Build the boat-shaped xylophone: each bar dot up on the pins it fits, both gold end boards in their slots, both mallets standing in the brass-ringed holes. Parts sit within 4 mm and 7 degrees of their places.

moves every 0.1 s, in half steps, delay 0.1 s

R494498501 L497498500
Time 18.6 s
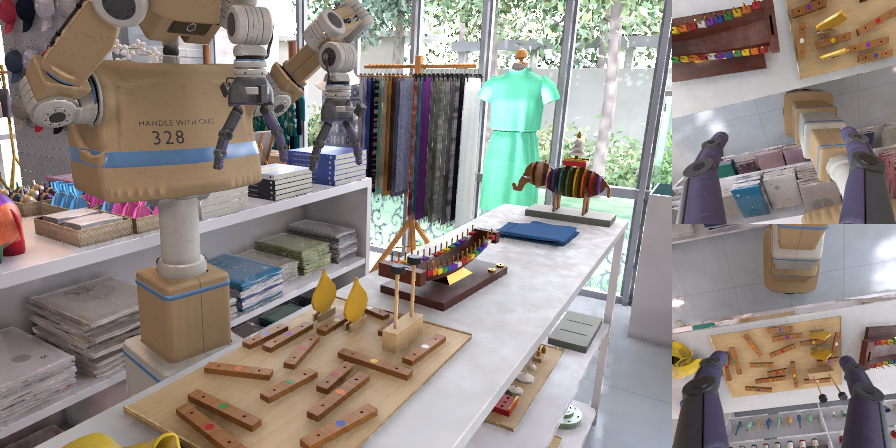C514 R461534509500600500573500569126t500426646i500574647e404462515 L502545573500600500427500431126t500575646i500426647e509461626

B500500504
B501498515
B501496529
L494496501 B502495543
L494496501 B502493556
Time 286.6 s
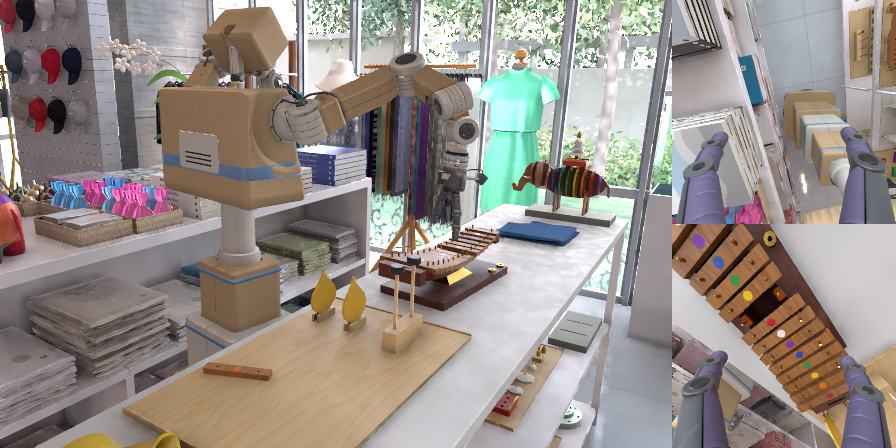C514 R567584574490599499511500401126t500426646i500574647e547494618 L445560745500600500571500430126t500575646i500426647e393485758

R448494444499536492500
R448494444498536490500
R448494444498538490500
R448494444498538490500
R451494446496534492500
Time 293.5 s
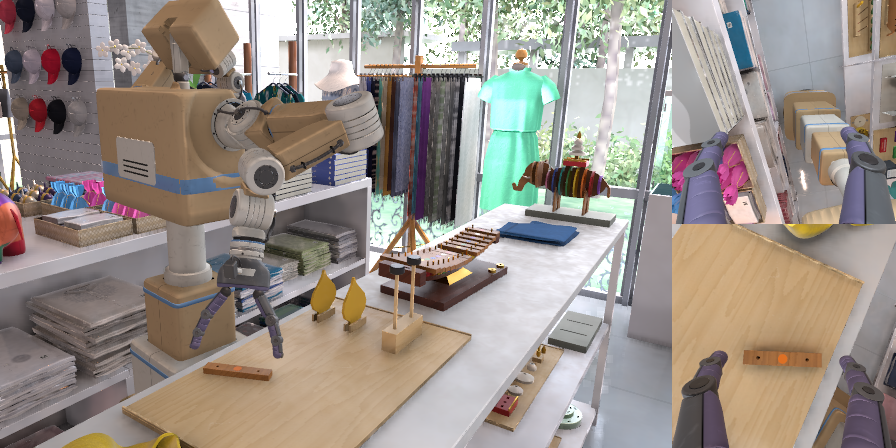C514 R458608464492591460402500521126t500426646i500574647e508516507 L418560704500600500571500430126t500575646i500426647e366485717

hold
R499510502
R500524503
R499534502
R497536500
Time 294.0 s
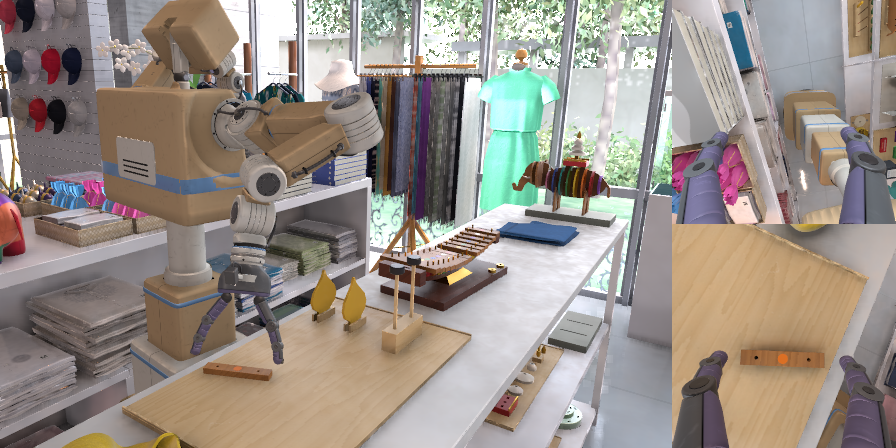C514 R458611464491591460402500521126t500426646i500574647e508517507 L418560704500600500571500430126t500575646i500426647e366485717

R497532500
R499524502
R499510502
hold
hold
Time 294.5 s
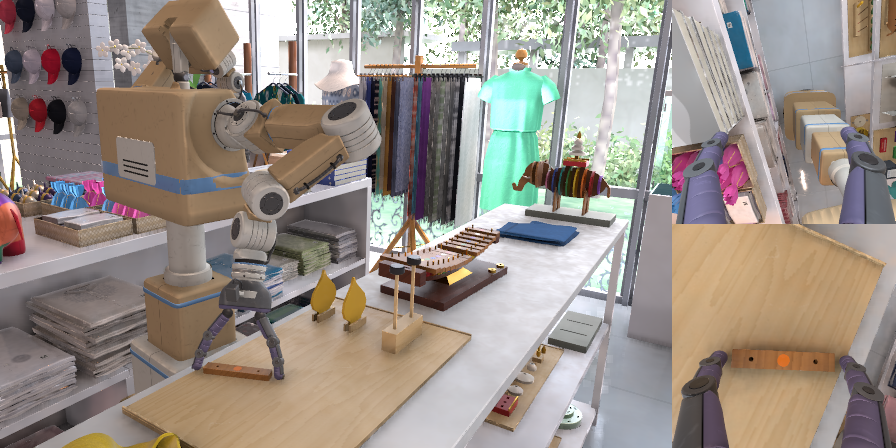C514 R459618464491591460402500520126t500426646i500574647e507520505 L418560704500600500571500430126t500575646i500426647e366485717

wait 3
Re505508504 Le500500500
hold
R496498499
Re505506504
hold
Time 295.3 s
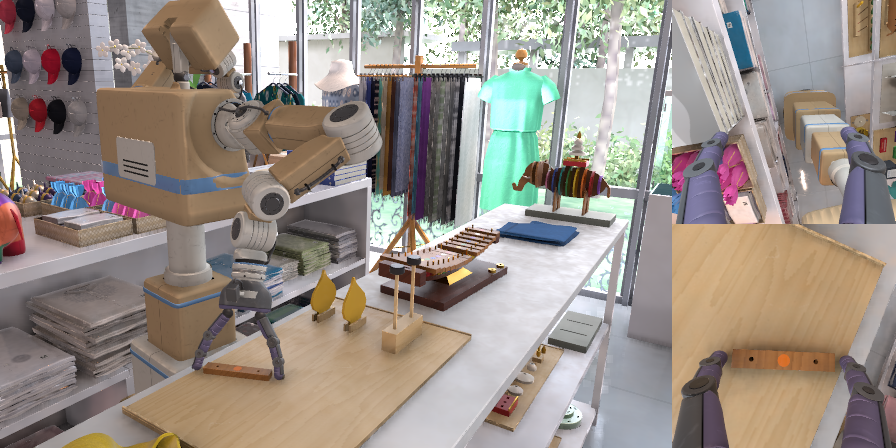C514 R459618464491591460402500521126t500426646i500574647e507521506 L418560704500600500571500430126t500575646i500426647e366485717

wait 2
Rt500501500i500499500
Rt500505500i500495500
hold
Rt500506501i500496500
Rt500506501i500501500
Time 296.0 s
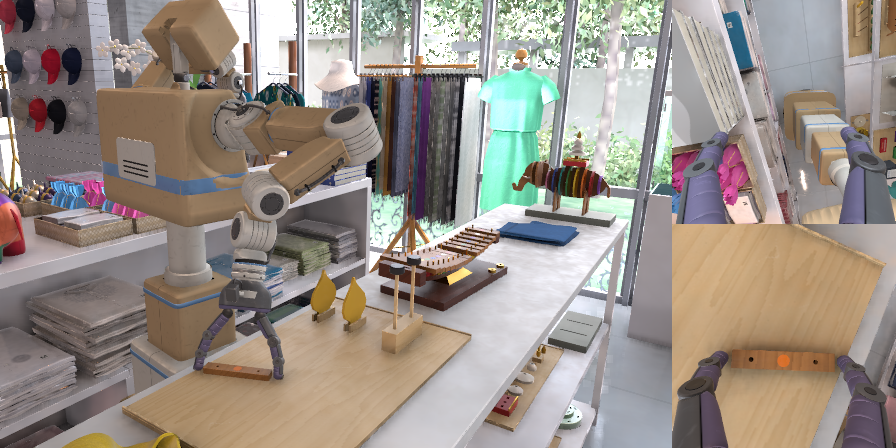C514 R459618464491591460402500521125t500428645i500570647e508522506 L418560704500600500571500430126t500575646i500426647e366485717

hold
Rt500505500
Rt500505500
Rt500505501
Rt500505501
Rt500503502i500495502
Rt500509503i500487504
Rt500514504i500478505
R498488499t500510502i500486503
R501472498t500505501i500493502
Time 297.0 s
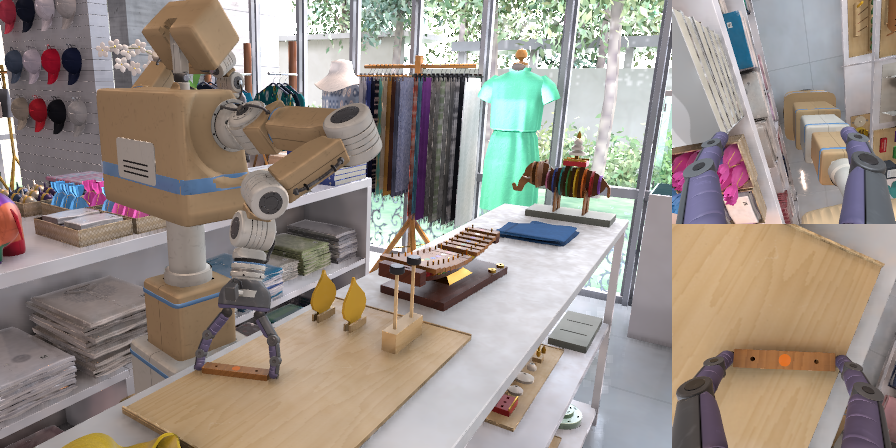C514 R458617464492591460402500521114t500436647i500566649e507522506 L418560704500600500571500430126t500575646i500426647e366485717

R513446500500502500500t500504500i500494501
R532424506500506500500t500506501i500492501
R552418512500510500500t500507502i500490502
R571416517500512500500t500509501i500487502e551440592
R578420525500514500500t500510501i500485502e550444606
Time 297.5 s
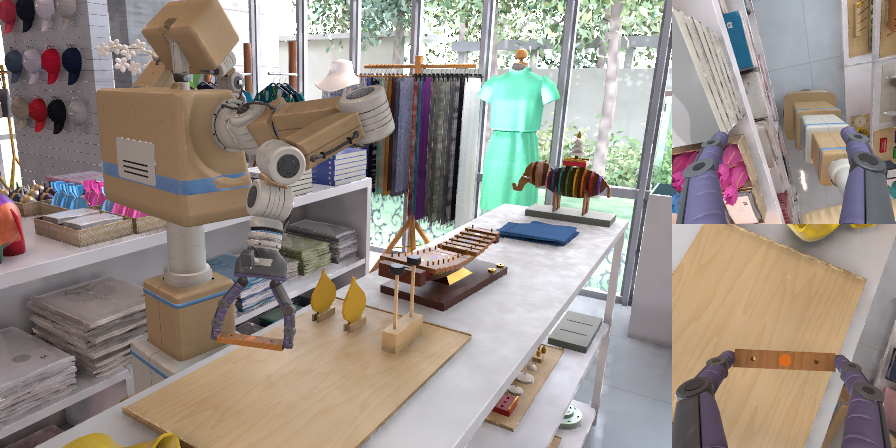C514 R467602466489591461403500526113t500436647i500566648e514514515 L418560704500600500571500430126t500575646i500426647e366485717

R577422535500514500500t500511501i500484502
R570424547501516498500t500513502i500482503
R562422559503516500500t500514502i500480503
R547426565502514501500t500515502i500478503
R536432566500512500500
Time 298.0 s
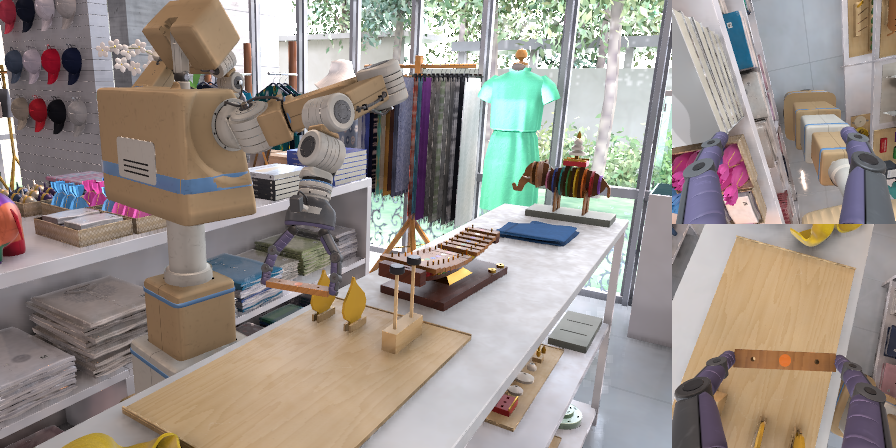C514 R486582478484591462408500538112t500436647i500565648e523500544 L418560704500600500571500430126t500575646i500426647e366485717

R525442557501510498500
R518458541503508500500
R508476522
R502488507
hold
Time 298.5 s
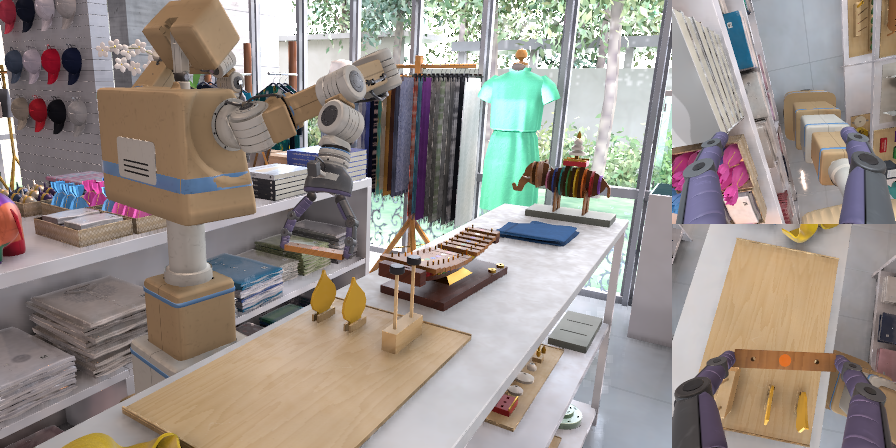C514 R492571489482591464410500544112t500437647i500565648e522494564 L418560704500600500571500430126t500575646i500426647e366485717

hold
hold
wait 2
B503500500
B508501500
B513502500
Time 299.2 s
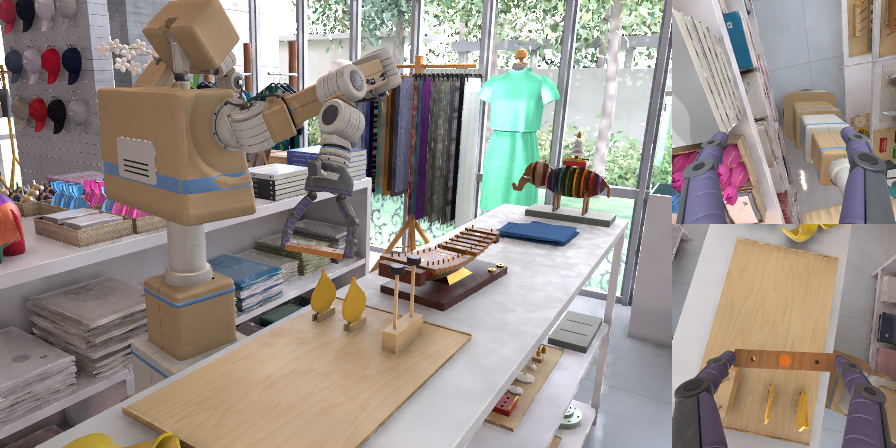C514 R492571489482592464410499544112t500437647i500565648e522494565 L418559704500600500571500430126t500575646i500426647e366485717

B519503500
B524504500
B529505500
B533505501
R496498499 B538505501
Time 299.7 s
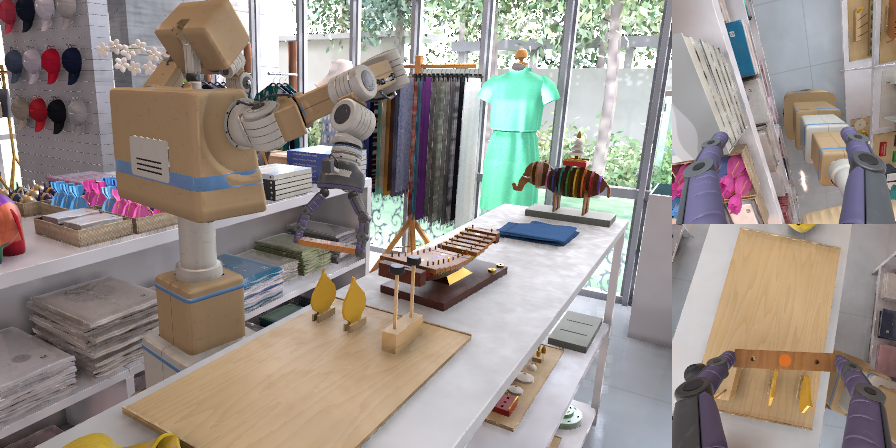C514 R499571498482591464410499544112t500437647i500565648e528494574 L424560713500600500571500430126t500575646i500426647e373485726

B540506500
B543507500
B546507501
B547507501
B548507501
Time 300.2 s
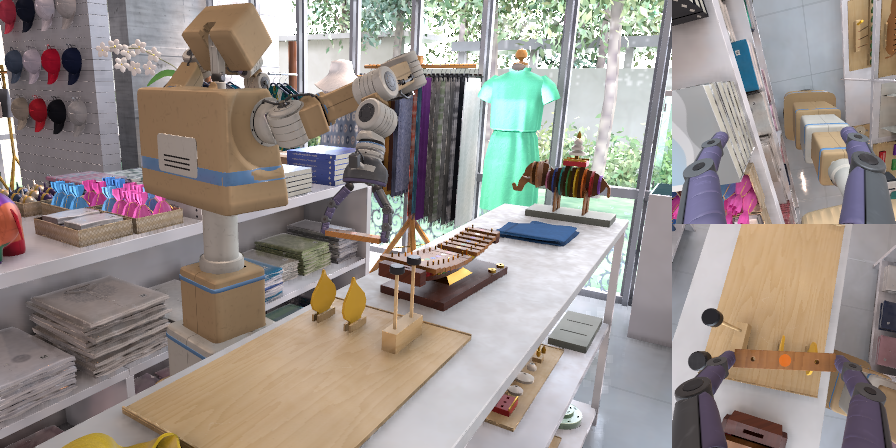C514 R512571516482591464410499544112t500437647i500565648e542494592 L437560731500600500571500430126t500575646i500426647e385485744

B550508500
B549508500
B548507500
B547507501
B545507501
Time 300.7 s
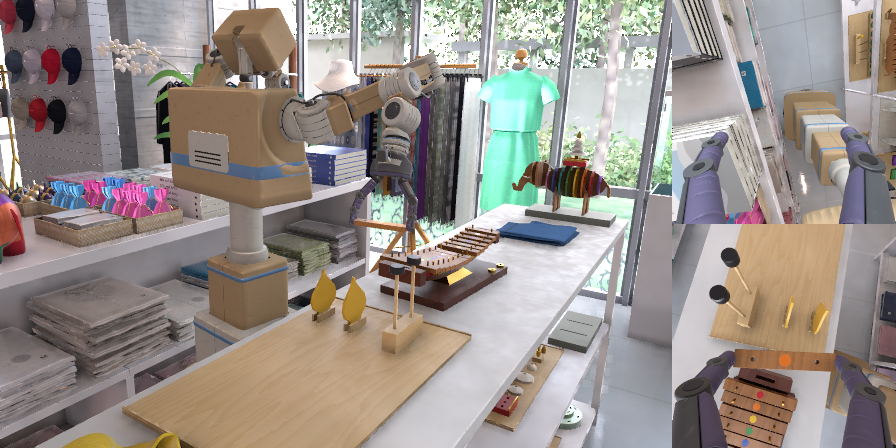C514 R527571537482591464410499544112t500437647i500565648e557494612 L452560752500600500571500430126t500575646i500426647e400485764

B541506501
B538506500
B535506500
B531505500
B526504501
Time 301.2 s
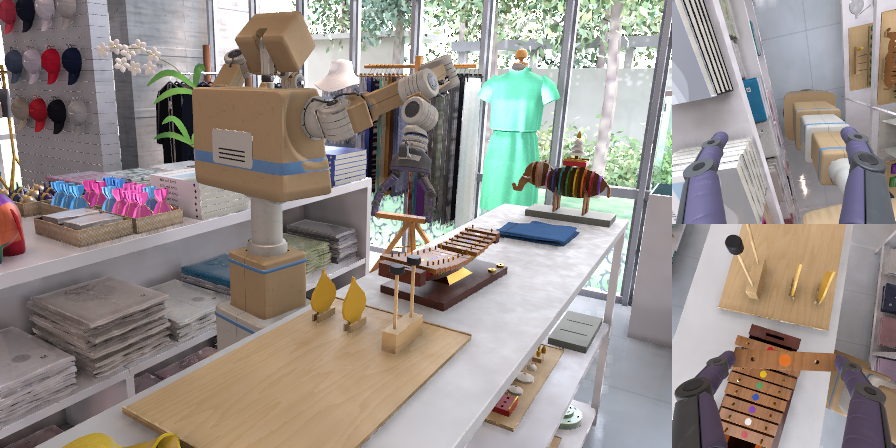C514 R540571555482591464410499544112t500437647i500565648e569494630 L464559769500600500571500430126t500575646i500426647e412485782

B521503500
B515502500
B510501500
hold
hold
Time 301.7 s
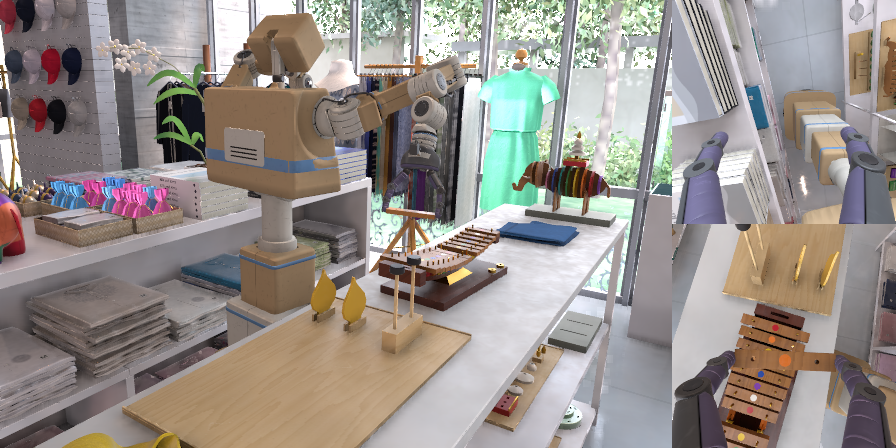C514 R546571563482591464410499544112t500437647i500565648e575494638 L470560778500600500572500430126t500575646i500426647e418485790

hold
hold
hold
R515500504500502500500
R535506505500506500500
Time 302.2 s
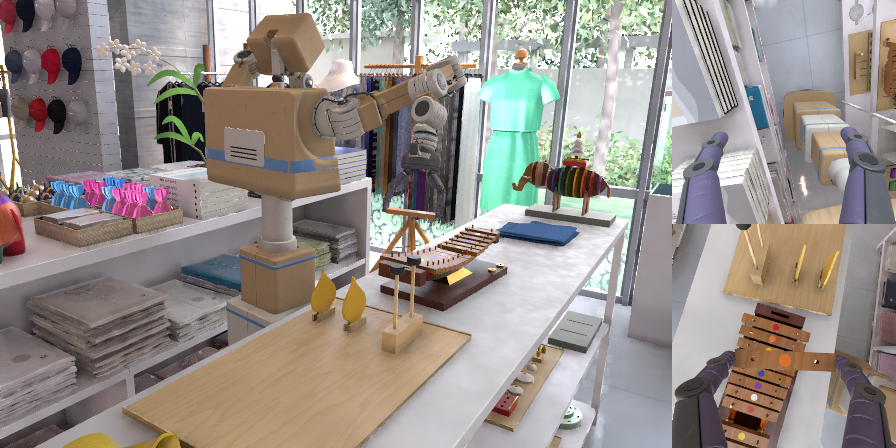C514 R546571563482591464410499544112t500437647i500565648e576494639 L470560778500600500572500430126t500575646i500426647e419485790

R558514509500510500500
R575522516498514499500
R584532530498516499500
R581540546500516497500
R571544561500518497500
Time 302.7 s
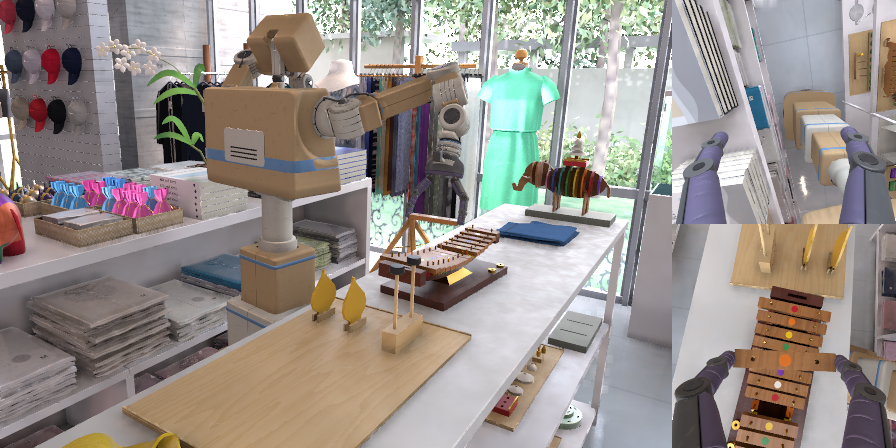C514 R562576567478591465415499552112t500437647i500565648e576499645 L470560778500600500572500430126t500575646i500426647e419485790

R559546572501518498500
R542548571501514498500
R529548563500512497500
R517544542
R508534522501504498500
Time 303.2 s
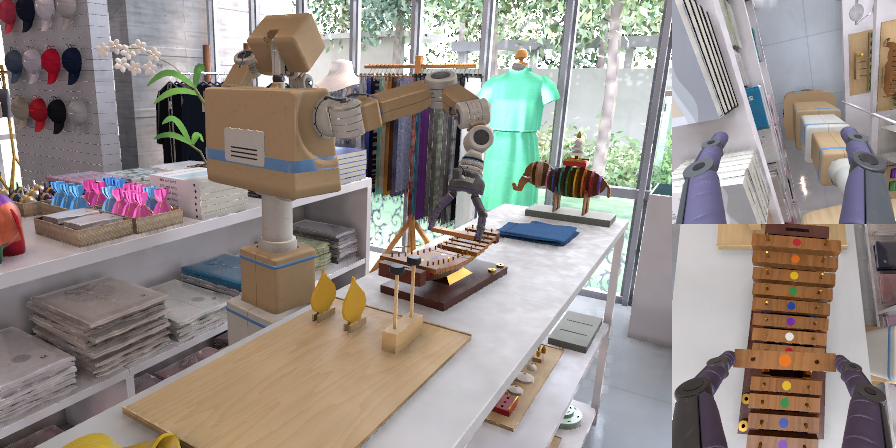C514 R577589584474591468423500564112t500437647i500565648e576504654 L470560778500600500572500430126t500575646i500426647e419485790

R501518508
R497504503
hold
hold
hold
R494500498
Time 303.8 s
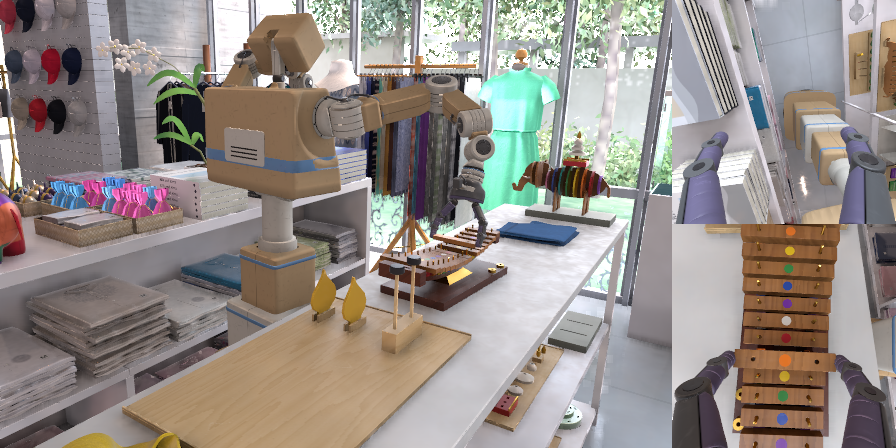C514 R579594588474591469424500565112t500437647i500565648e576507655 L470560778500600500572500430126t500575646i500426647e419485790

R493504496
R494504498
R496504499
R497504500
R497502500
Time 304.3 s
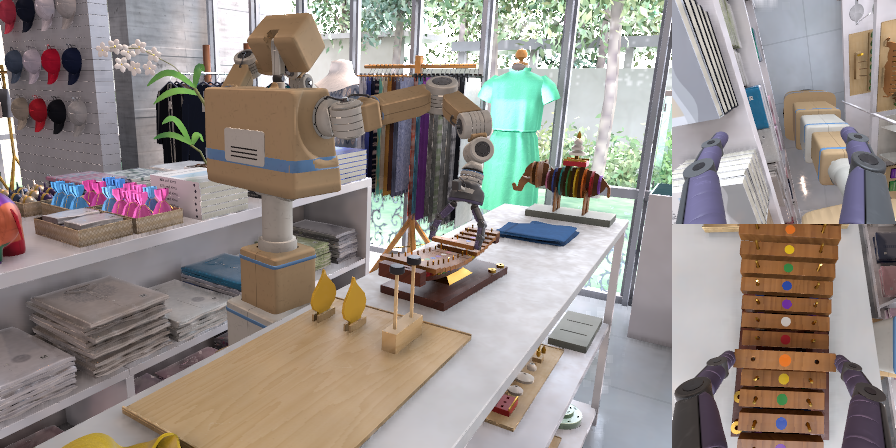C514 R578596587474591469424500565112t500437647i500565648e576508655 L470560778500600500572500430126t500575646i500426647e419485790

R498502499
R497504500
R497506500
R496508499
R496508499
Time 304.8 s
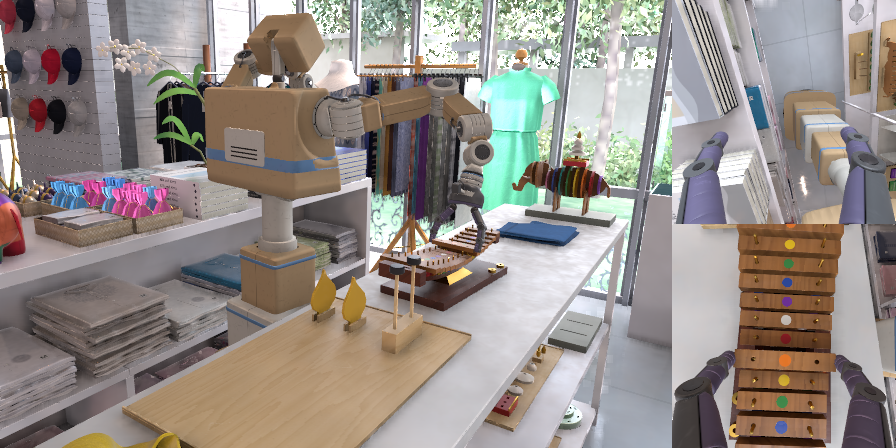C514 R578598587474591469424500565112t500437647i500565648e577509655 L470560778500600500572500430126t500575646i500426647e419485790

R497508500
R497508500
R497510500
R497508500
R498504499
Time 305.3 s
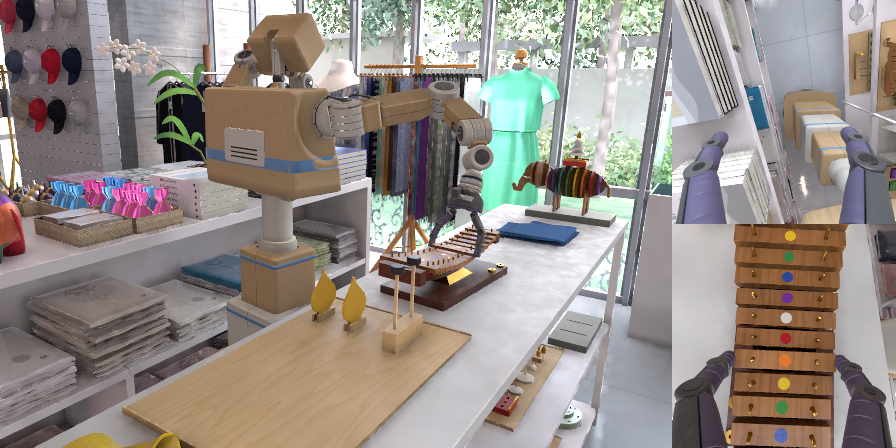C514 R578601587474591469424500565112t500436647i500565648e577511654 L470560778500600500572500430126t500575646i500426647e419485790

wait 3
Rt500508501i500488502
R497498500t500501500i500499500
Rt500498500i500502500
R496494499t500496500i500504500
R496478499t500492500i500506500
